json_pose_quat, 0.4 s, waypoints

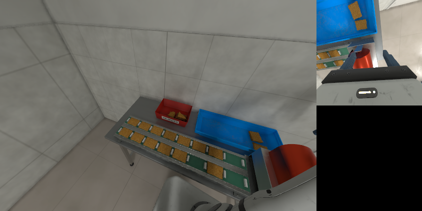R 589 -363 367, 0 0 -100, -1 -100 0, 82. Base. Head 29 44. Camera -5 191 792, 63 36 -69, 49 -87 0
{"arm": {"position": [0.589, -0.363, 0.367], "rotation": [0.001, -1.000, 0.005, 0.002], "gripper": 0.082}, "base": [0.000, 0.000, 0.000], "head": [0.514, 0.761]}

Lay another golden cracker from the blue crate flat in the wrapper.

{"base": [0.025, 0.001, 0.039]}
